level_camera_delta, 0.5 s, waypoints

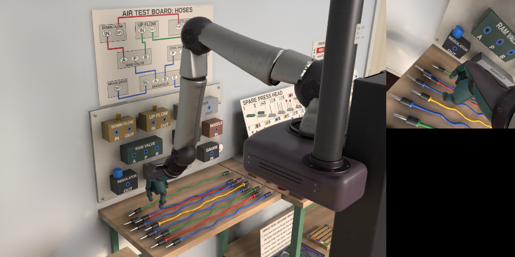R -123 689 1150, -6 100 -5, -65 0 76, 26, tips 15 18 124, 15 75 125, 6 44 74, -10 40 66, -21 39 60. Base. Camera 1604, 0 35 94, 100 0 0

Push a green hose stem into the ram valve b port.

R460510520468502538474t501523495i503472494m500500498r500500498l500500498 B500500500
